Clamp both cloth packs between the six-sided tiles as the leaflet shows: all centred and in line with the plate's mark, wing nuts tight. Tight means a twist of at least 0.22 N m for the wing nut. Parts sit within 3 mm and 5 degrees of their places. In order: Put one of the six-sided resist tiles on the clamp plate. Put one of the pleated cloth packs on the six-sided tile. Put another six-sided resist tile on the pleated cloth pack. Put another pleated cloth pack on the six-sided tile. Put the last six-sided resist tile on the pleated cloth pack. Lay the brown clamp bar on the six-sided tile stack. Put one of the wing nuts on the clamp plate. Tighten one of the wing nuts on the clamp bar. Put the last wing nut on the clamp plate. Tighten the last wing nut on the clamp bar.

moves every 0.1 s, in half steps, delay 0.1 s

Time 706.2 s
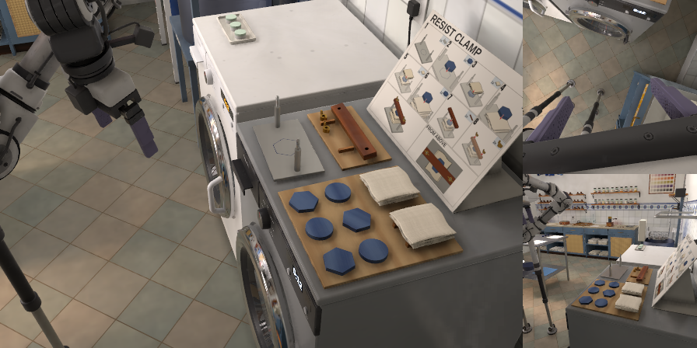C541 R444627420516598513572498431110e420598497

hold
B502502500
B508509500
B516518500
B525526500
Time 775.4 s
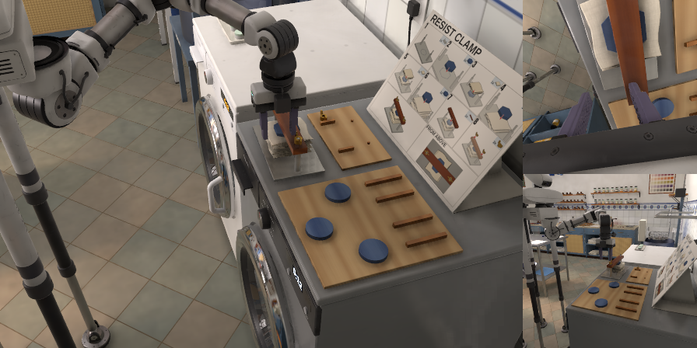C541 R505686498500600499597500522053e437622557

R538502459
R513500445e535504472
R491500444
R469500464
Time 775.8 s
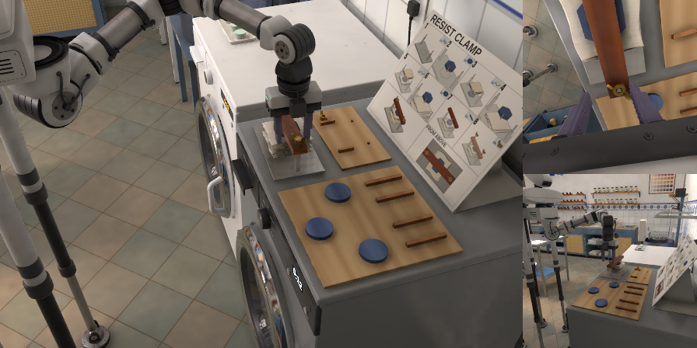C541 R512686492500600500597500523054e445623552

R456500488
R455500518
R465500542
R487500555
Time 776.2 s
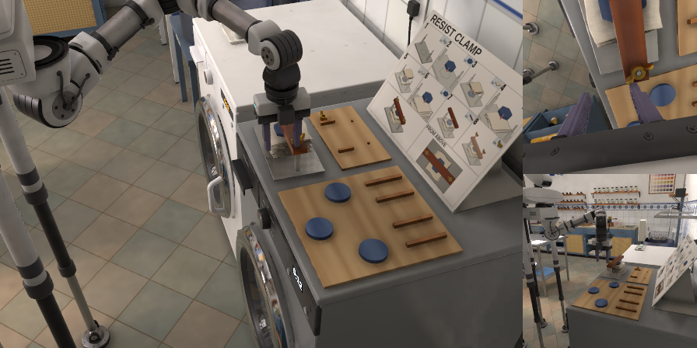C541 R505686489500600500597500523054e442622553

R509500556
R530502539
R545502514
R545502482
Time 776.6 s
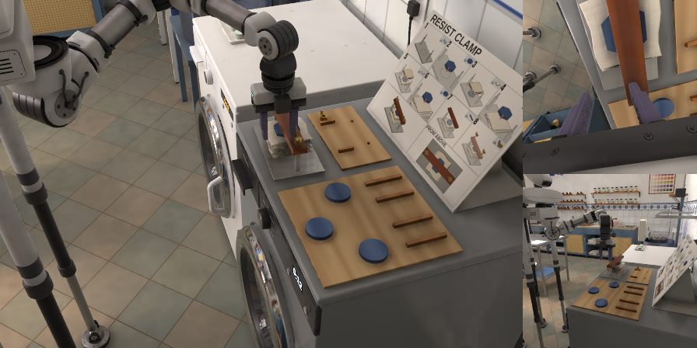C541 R505686498500600499597500522053e437623558

R538500459
R516500446
R492500444
R468500462
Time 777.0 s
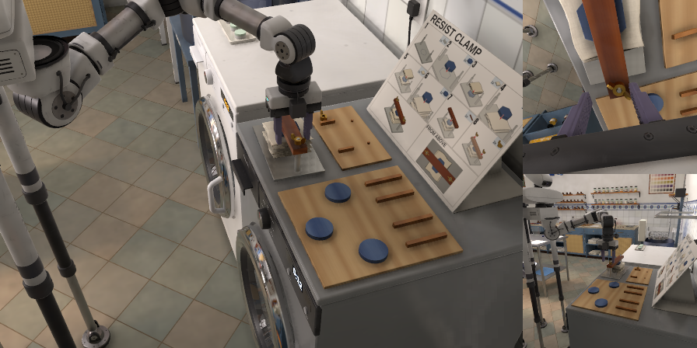C541 R512686492500600500597500523054e445623552

R455500486
R455500518e466500530
R465500542e460504536
R485500556e464506531
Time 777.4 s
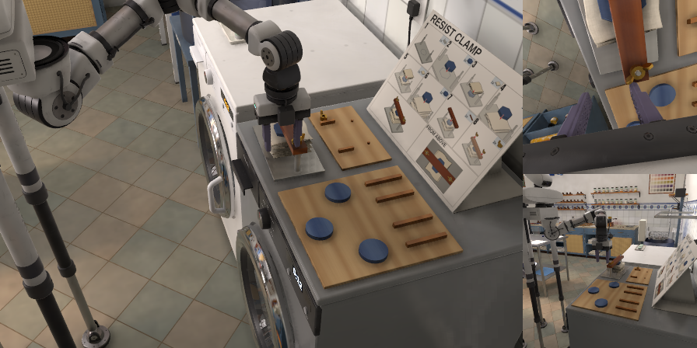C541 R505686489501600500597499523054e442622553

R508500556e478508520
R530502539
R545502514
R545502482
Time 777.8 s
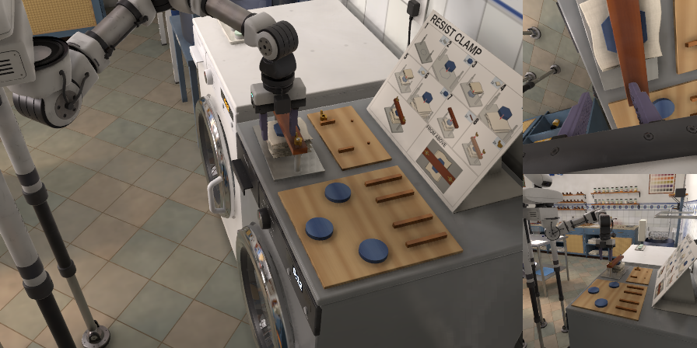C541 R505686498500600499597500522053e438623558

R538500459
R516500446
R492500444
R468500462
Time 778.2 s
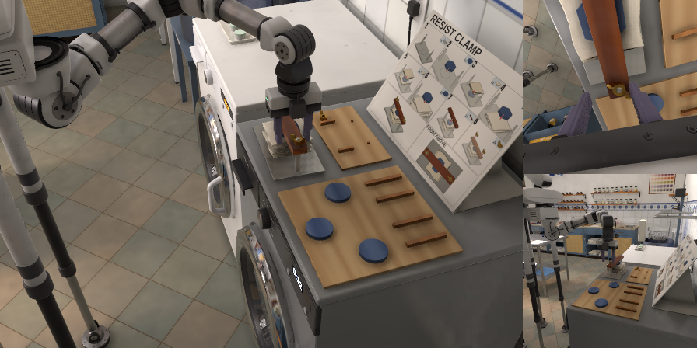C541 R512686492500600500597500523054e445624552

R455500486
R455500518
R463500543
R487500555
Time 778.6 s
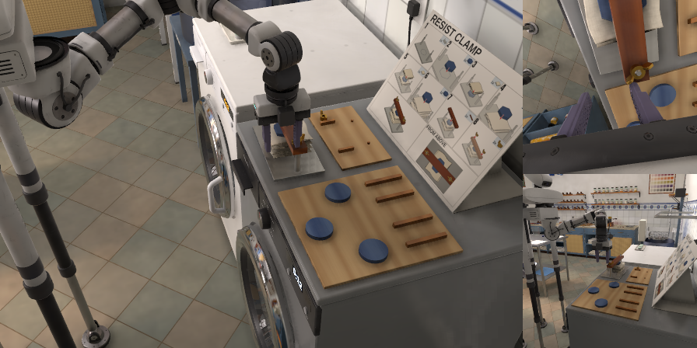C541 R505687489500600500597500523054e442622553

R509502556
R532502538
R545502514
R545500482
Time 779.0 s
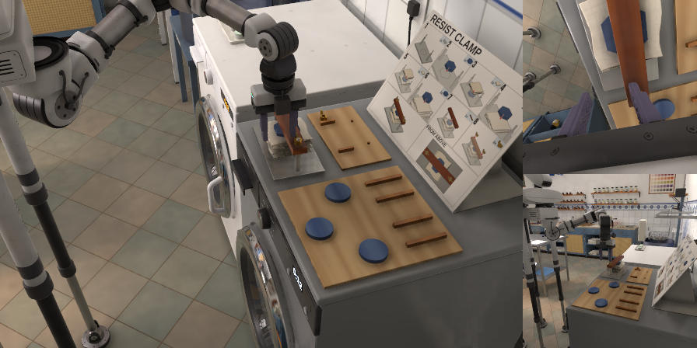C541 R506687498500600499597500522053e438623557

R540500464
R531502473
R526506494
R517510507
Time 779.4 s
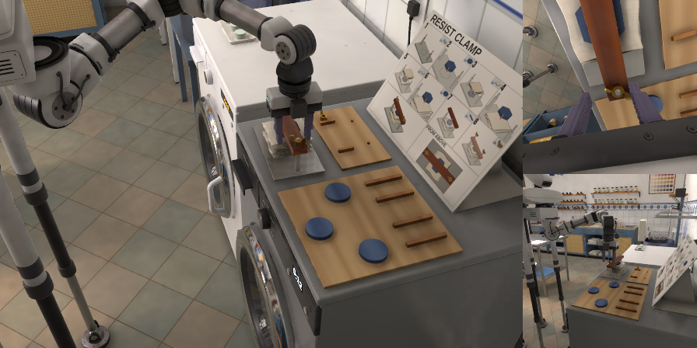C541 R513687494500600500597500523054e444624552

R507512505
hold
hold
hold
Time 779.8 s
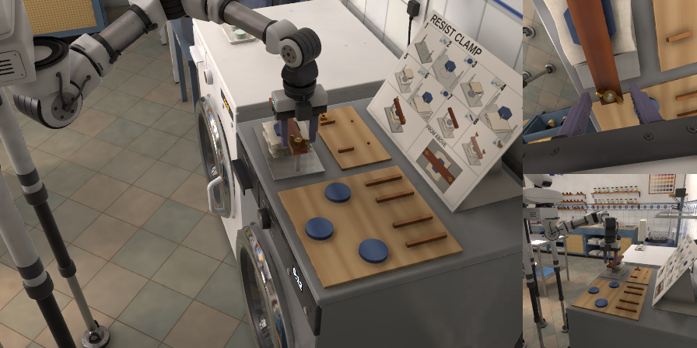C541 R515689495500600500597500523054e445625552

R500500500500500500460
R500500500500500500460
R500500500500500500460
hold
R500500500500500500463
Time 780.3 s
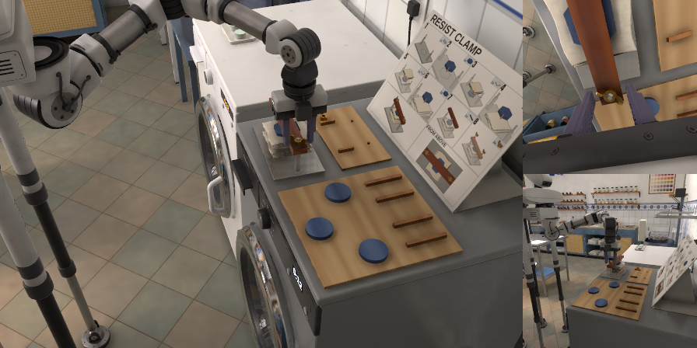C541 R515689495500600500597500523037e445625552

hold
hold
hold
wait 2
R500500500500528500500e504512503
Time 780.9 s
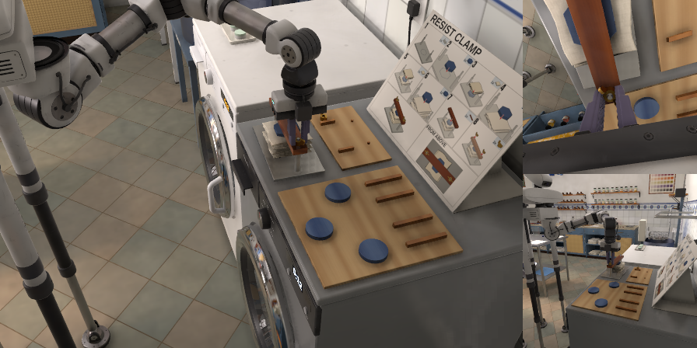C541 R515689495500600500597500523016e445625552

R500500500500558500500
R500500500500572500500
R500500500500574500500
R500500500502574499500
